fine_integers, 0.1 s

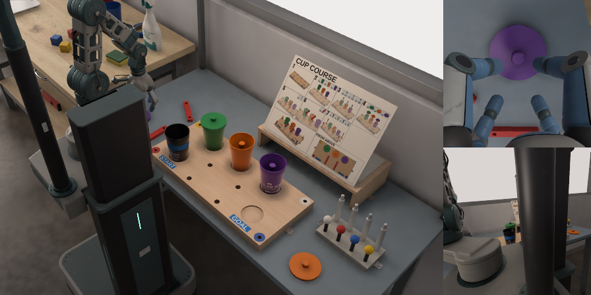R 225 -326 30, 0 0 -100, 28 -96 0, 62, tips 0 -38 158, 42 0 158, 0 44 158, -43 0 158. Base. Camera -1179 443 1226, 56 -48 -68, -65 -76 0
22498,-32569,3027,-31088,-4496,-40,6243,0,-3775,15781,4156,0,15783,0,4367,15797,-4307,0,15791,0,0,0

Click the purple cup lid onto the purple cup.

23453,-31152,2819,-31071,-4492,-10,4428,0,-3175,15781,2956,0,15783,0,3068,15797,-3007,0,15791,5,0,0
